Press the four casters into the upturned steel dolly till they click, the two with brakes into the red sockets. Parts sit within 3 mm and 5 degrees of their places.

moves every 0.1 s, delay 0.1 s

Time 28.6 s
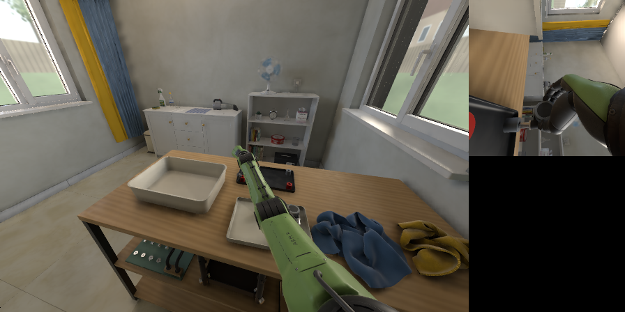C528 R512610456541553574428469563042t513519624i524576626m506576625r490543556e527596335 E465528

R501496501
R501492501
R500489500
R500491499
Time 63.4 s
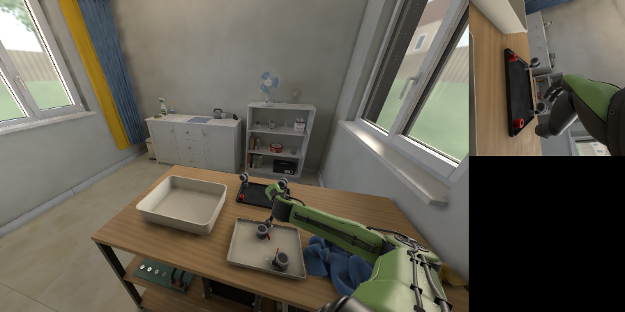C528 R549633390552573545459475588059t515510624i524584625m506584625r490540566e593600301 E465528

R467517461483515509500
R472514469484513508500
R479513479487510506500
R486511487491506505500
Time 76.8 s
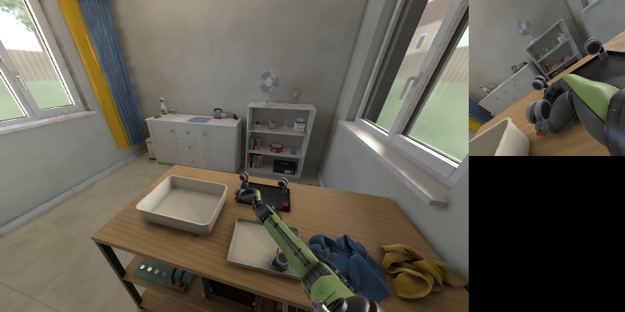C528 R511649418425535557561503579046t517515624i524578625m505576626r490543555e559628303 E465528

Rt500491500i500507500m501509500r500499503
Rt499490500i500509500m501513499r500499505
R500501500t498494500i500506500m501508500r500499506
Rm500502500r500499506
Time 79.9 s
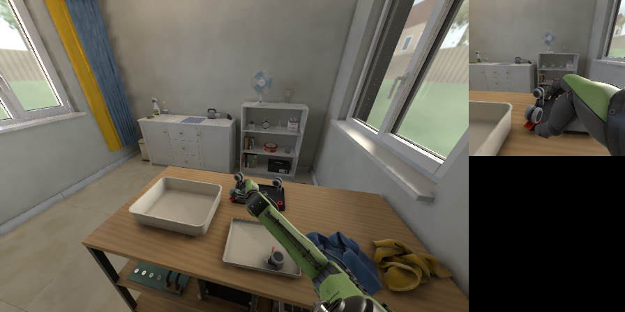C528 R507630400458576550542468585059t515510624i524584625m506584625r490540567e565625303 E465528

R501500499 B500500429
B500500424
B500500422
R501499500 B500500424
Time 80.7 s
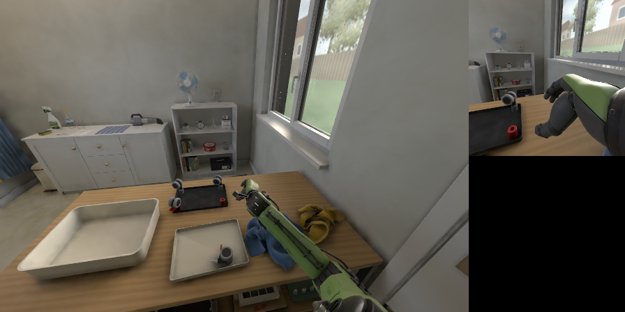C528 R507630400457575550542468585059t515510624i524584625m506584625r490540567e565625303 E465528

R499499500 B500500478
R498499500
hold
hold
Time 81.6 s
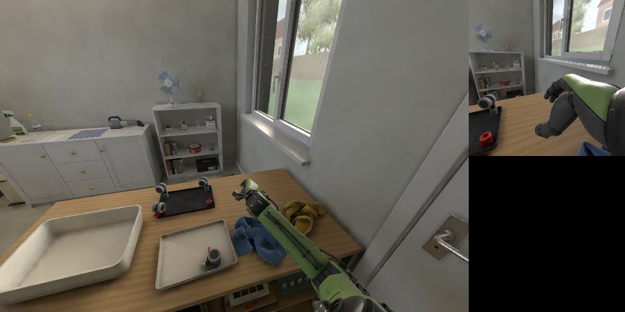C528 R506630400457576550542468585059t515510624i524584625m506584625r490540567e564625303 E465528

R491506484497498497500
R485509473495496495500
R481510466494494493500
R476510457492493492500
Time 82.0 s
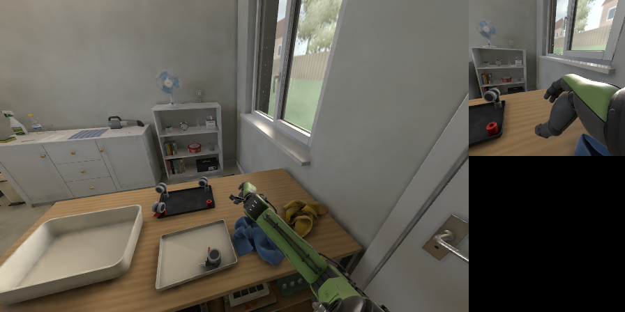C528 R503632394459579546538470587059t515510624i524584625m506584625r490540567e563627300 E465528

R473508451490492491500
R471506447489491492500
R470505446489489493500
R470507446489488494500
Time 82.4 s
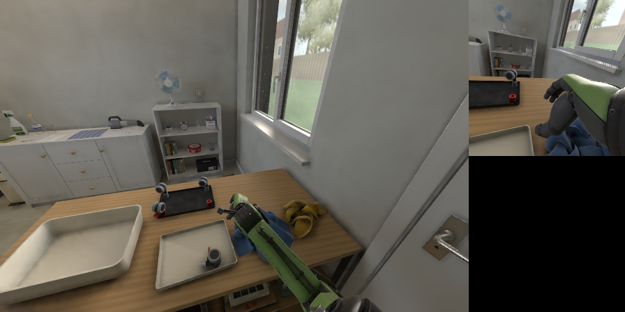C528 R494635375464588531525477594059t515510624i524584625m506584625r490540567e554635294 E465528

R472510448488488495500
R478513454489489495500
R485516462490490496500
R494517472492493496500
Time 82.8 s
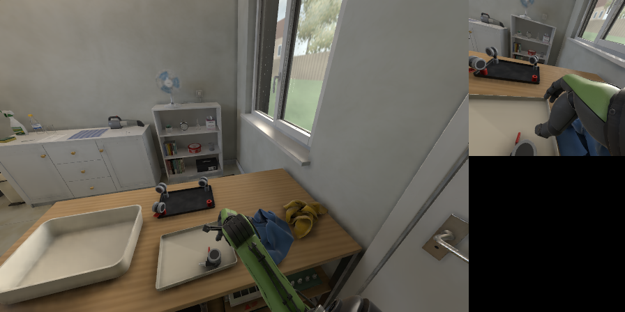C528 R484639354468594512509491599059t515510624i524584625m506584625r490540567e541642284 E465528

R500515482494496496500
R501509492496498497500
R500504497
hold
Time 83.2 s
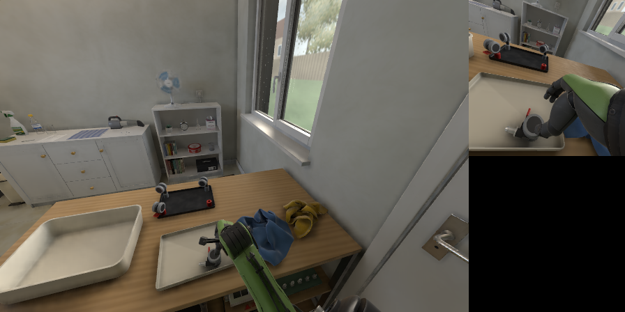C528 R483645345473596502501499600059t515510624i524584625m506584625r490540567e538644278 E465528

hold
hold
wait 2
R497508494500501503500
R495515488500501506500
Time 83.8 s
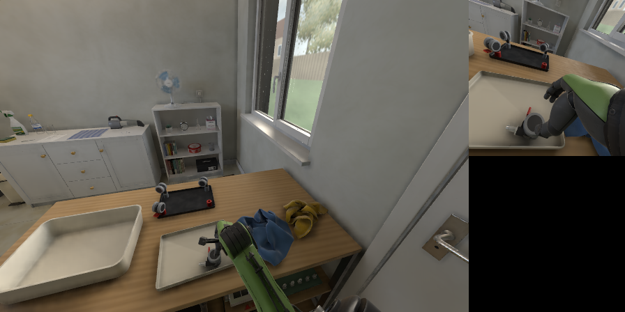C528 R483645345473596501501499600059t515510624i524584625m506584625r490540567e538644278 E465528

R495520488500501507500
R496519492500501505500
R498517496
R499513498500500501500
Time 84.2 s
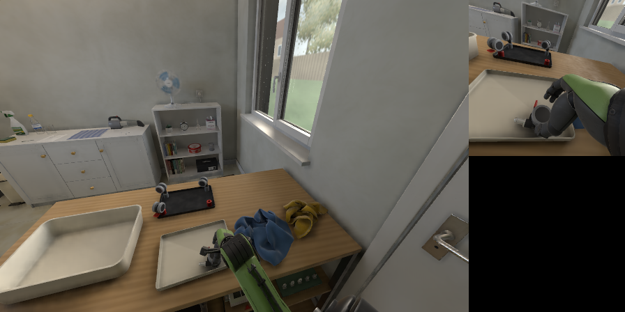C528 R481652341465594501503500600059t515510624i524584625m506584625r490540567e540646269 E465528

R500507499
R500503499
hold
R500500501500500500500t500506500i500496500m500496500
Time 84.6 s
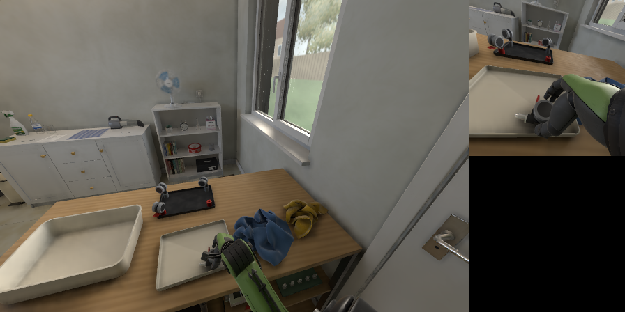C528 R480655340464593501503500600059t515510624i524584625m506584625r490540567e542646267 E465528

Ri500495500m500495500
Rt500506500i500495500
Rt500504500i500495500m500495500
Rt500504500i500495500m500496500
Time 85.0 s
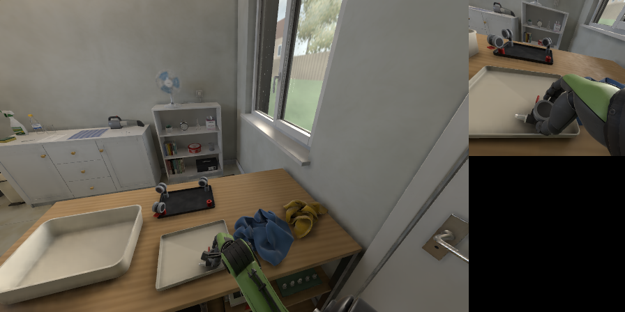C528 R481655340464593501503500600048t515516624i524579625m506579625r490540567e542646267 E465528

Rt500499500i500498500m500496500
Rt500505500i500497500m500498500r500500499
Rt501519496i499491498m500493498r500500497
Rt502533492i499485497m500487496
Rt503535489i498483496m500484495r500500497
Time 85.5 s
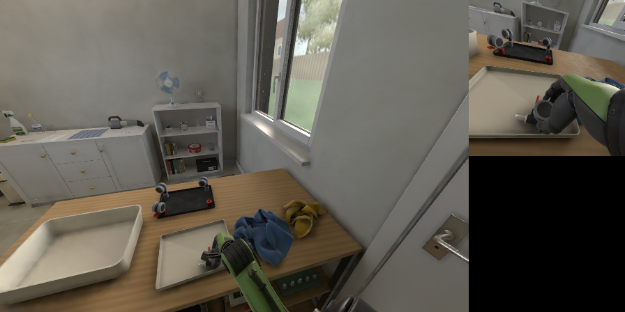C528 R481655340464593501503500600043t515518624i524576625m506576625r490540565e542646267 E465528

Rt504535489i498481496m500482495r500500497
Ri498480496r500500497
Rr500500497
Rr500500497
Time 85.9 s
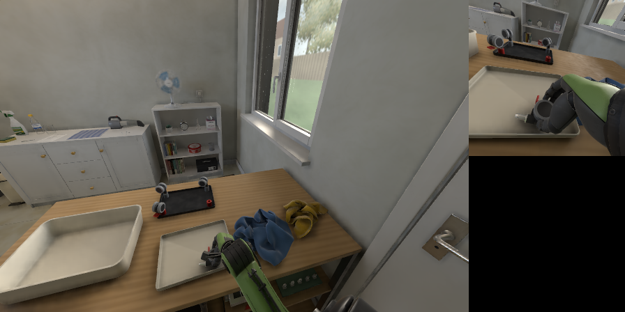C528 R481655340464593501503500600042t515519624i524576625m506576625r490540561e542646267 E465528

hold
R499498499r500501498
R499489500
R499477501501500499500
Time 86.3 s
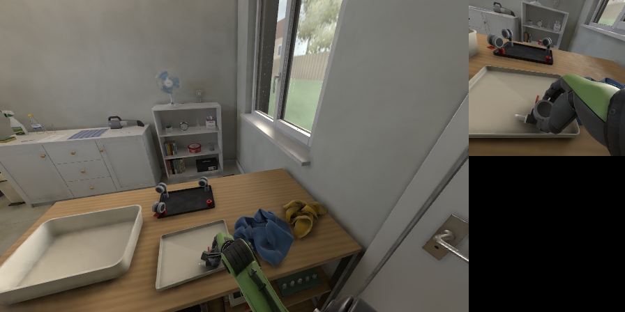C528 R480655340464593501503500600042t515519624i524576626m506576625r490541558e542646267 E465528

R500465504503499498500r500501498
R500458507505497496500
R501454515510492492500
R501455523515488488500
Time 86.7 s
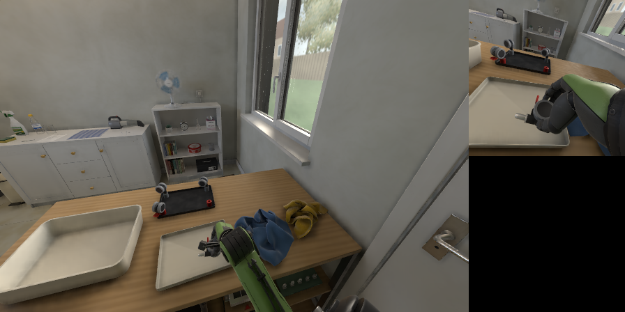C528 R481640343468594505500495600042t515519624i524576626m506576625r490542556e538645275 E465528

R500465532518485486500
R497477538519485486500
R496488545521486487500
R495494549523486488500
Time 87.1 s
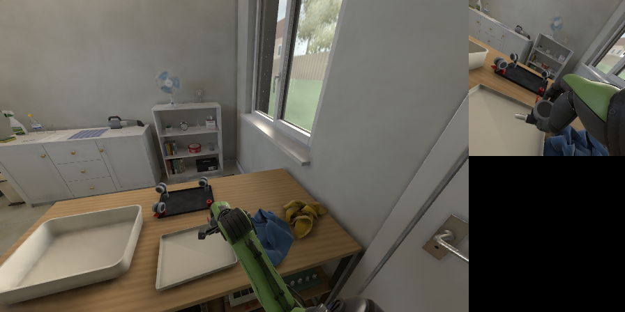C528 R481628357483596524476472593042t515519624i524576626m506576625r490542556e535641288 E465528

R495502550524486489500
R496508549524487490500
R497514544524487489500
R497516538523487487500
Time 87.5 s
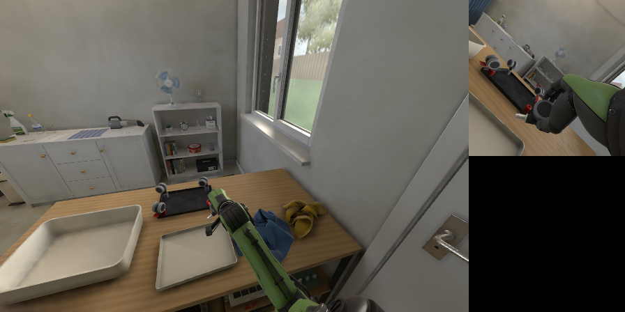C528 R479628378491585552454450574042t515519624i524575626m506575625r490542556e539639293 E465528

R496516530520488483500
R494513524517490479500
R491509520514491477500t505535488r499501500
R488505517511492475500
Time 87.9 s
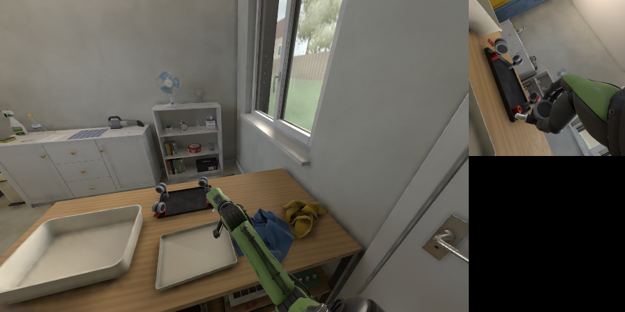C528 R477633391501570572430449550042t515519624i524575626m506575625r490542556e539638293 E465528

R484502517510492474500
R480501519509491474500
R474501525510491475500
R470502530511490476500t502535489i497480495
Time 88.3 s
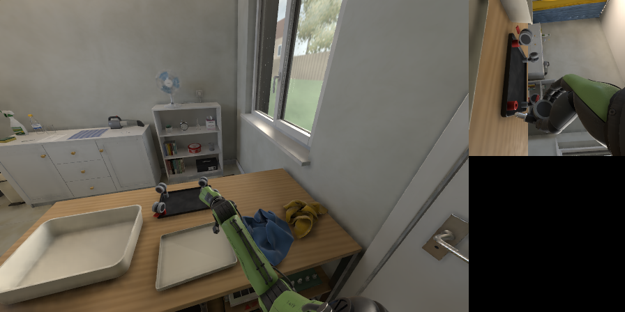C528 R471634400515556581410473535042t517519624i525576626m506575625r489543556e529637297 E465528

R470507533513491482500
R473512532513493488500
R482513525510496494500
R489510516507498498500
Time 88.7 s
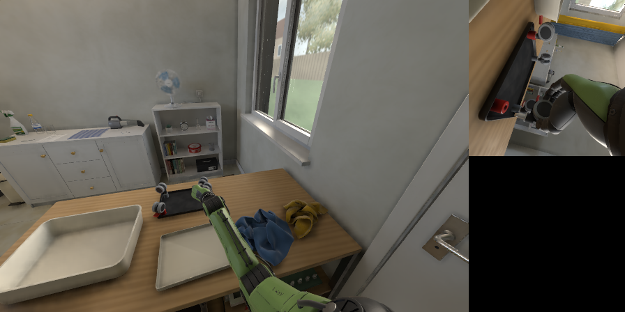C528 R460637413516537591403490522042t517518624i524576626m506575625r489543556e516631304 E465528

R495506507504499500500
hold
Rt501535488
hold
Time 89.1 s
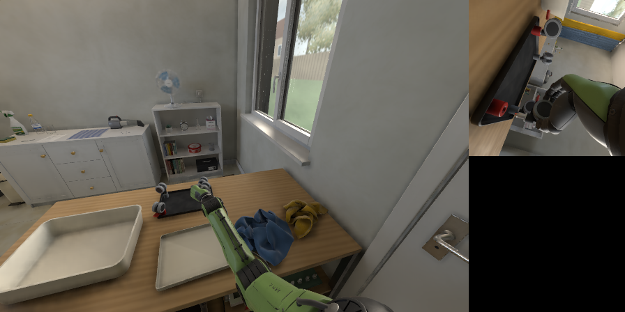C528 R458639417515533593403490520042t517518624i524576626m506575625r489543556e513629306 E465528

hold
hold
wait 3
R501501493501499501500
R502502487
